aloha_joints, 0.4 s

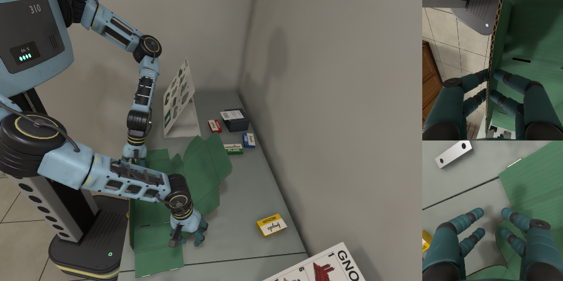R joints 64 14 -107 35 86 -45 -147, 603 -206 855, 21 -2 -98, -98 8 -21, 25, tips 19 -21 131, 19 21 131, -19 20 131, -19 -21 131. L joints 56 23 -108 92 66 -45 -75, 319 -14 858, -11 -34 -94, 86 45 -26, 0, tips 18 8 126, 19 -6 127, -19 -11 127, -19 1 124. Torso joints 880. Base. Camera 662 -506 1524, -7 75 -66, 98 17 8
[0.982, 0.406, -1.885, 1.609, 1.144, -0.790, -1.304, 0.00, 0.018, 0.008, 0.126, 0.019, -0.006, 0.127, -0.019, -0.011, 0.127, -0.019, 0.001, 0.124, 1.113, 0.243, -1.867, 0.602, 1.496, -0.794, -2.567, 0.23, 0.019, -0.021, 0.131, 0.019, 0.021, 0.131, -0.019, 0.020, 0.131, -0.019, -0.021, 0.131, 0.880, 0.000, 0.000, 0.000]

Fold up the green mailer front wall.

[0.981, 0.406, -1.884, 1.607, 1.148, -0.789, -1.306, 0.00, 0.019, -0.011, 0.114, 0.019, 0.014, 0.115, -0.019, 0.023, 0.099, -0.019, -0.017, 0.114, 1.103, 0.242, -1.873, 0.609, 1.485, -0.783, -2.549, 0.23, 0.019, -0.021, 0.131, 0.019, 0.021, 0.131, -0.019, 0.021, 0.131, -0.019, -0.021, 0.131, 0.880, 0.000, 0.000, 0.000]
